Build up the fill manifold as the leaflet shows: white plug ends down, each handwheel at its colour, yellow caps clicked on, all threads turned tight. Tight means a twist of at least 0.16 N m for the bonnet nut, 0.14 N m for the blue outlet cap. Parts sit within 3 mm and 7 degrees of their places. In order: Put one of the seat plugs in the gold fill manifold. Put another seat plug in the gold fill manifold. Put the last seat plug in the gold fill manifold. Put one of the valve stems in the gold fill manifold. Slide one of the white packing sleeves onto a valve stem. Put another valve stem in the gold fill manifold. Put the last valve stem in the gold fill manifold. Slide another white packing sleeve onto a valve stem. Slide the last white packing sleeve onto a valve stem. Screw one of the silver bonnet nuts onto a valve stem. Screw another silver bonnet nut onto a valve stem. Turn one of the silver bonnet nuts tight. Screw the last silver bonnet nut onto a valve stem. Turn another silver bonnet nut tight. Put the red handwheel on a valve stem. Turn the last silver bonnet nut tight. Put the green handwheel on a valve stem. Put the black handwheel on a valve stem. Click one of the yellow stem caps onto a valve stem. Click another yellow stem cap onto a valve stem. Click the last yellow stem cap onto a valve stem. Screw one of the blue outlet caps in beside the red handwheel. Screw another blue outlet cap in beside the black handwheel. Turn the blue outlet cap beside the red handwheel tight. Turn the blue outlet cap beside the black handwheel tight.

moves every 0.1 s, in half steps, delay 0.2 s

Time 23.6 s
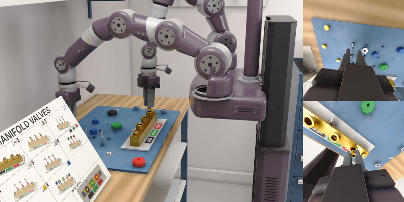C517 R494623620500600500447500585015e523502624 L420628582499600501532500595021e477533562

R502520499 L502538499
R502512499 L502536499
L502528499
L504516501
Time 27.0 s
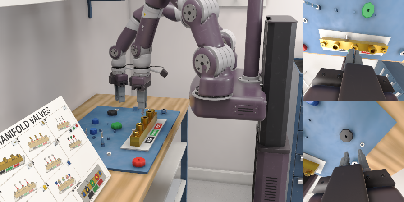C517 R460632671501600499453501588029e505525654 L488619602498600500532501595007e514502574

R491506511
L503498497
hold
hold
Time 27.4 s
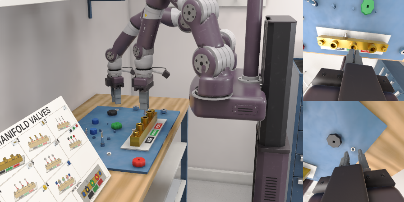C517 R455637679500600500454500589029e502533658 L490620603499600501532500595007e514503575

hold
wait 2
L501498496
R501496497
hold
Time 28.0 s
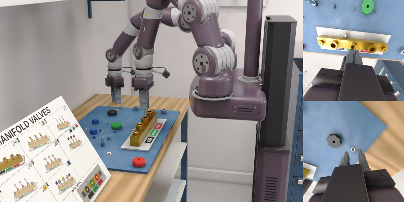C517 R455637679500600500454500589029e502533658 L490620603499600500532500595007e514503575

hold
R501498497
R503500497 L502500499
R503506495 L502504499
R503514495 L501508497
R503526497 L501514497
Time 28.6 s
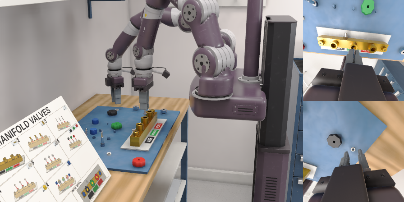C517 R455637678500600500454500589029e502533658 L490620603499600500532500595007e514503575

R501536497 L501522497
R501532497 L501526497
R501520497501502502500e498514501 L501524497e485514517
R502508499e497506503 L501518497e491506511
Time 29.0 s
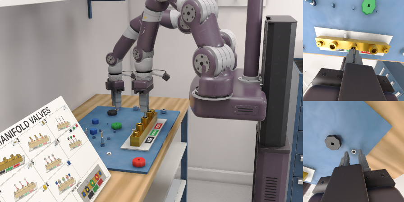C517 R455642678500600500454500589029e501537658 L490624603499600500532500595007e513505577

R502500499 L501510497
L501506497
hold
hold
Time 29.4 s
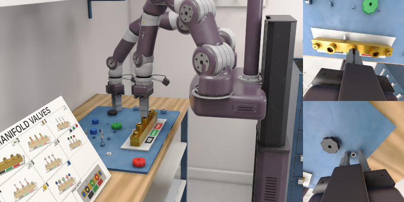C517 R455646678500600500455500589029e500539659 L490628603499600501532500595007e511508579

R501498497500500500483
hold
hold
hold
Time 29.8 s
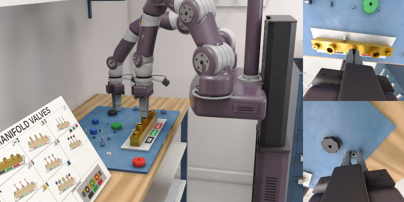C517 R455645678499600500455500589015e501539659 L490628603499600501532500595007e510508579

hold
R501498497500500500496
hold
hold
L501500497500500500513
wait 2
L502498499
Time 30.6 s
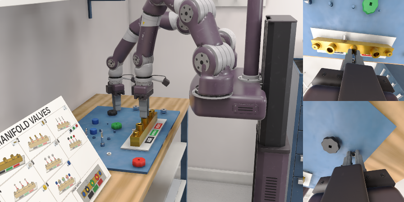C517 R455646678499600500455500589015e500539659 L490628603499600500532500595020e510508579

L502496499
L501484497
L501470497
L501454497
L501442497
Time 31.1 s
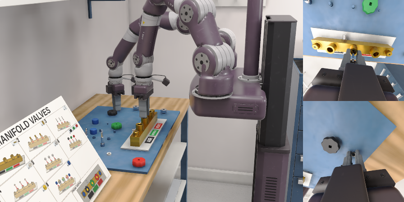C517 R455646678500600500455500589015e500539659 L490627603499600500532500595020e511507579

L499452496
L496470493
L481486485
L464494474
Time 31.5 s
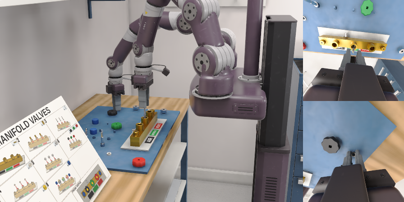C517 R455646678500600500455500589015e500539659 L490618603499600501532500595020e515500574

L445498459
L431500448
L423506443500502500500
L420512439
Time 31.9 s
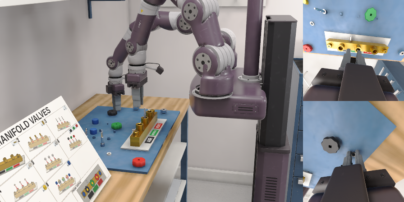C517 R455646678499600500455500589015e500539659 L484615599500600501532500595020e512500570

L417524438499502503500
L420534439
R502498499 L426540446
L437540455
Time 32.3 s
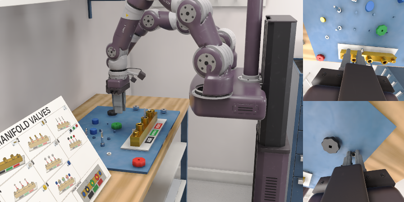C517 R455646678499600500455500589015e500539659 L465618585500600501533499594020e501504564

L458530467
L476518478
L491508490
L499502496
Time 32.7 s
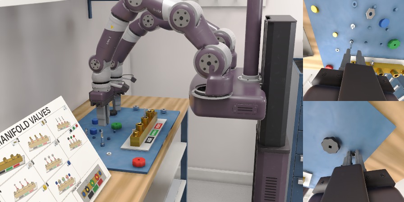C517 R455646678500600500455500589015e501539659 L451626575500600501533499594020e491512560

hold
hold
hold
L500504500
L500512500
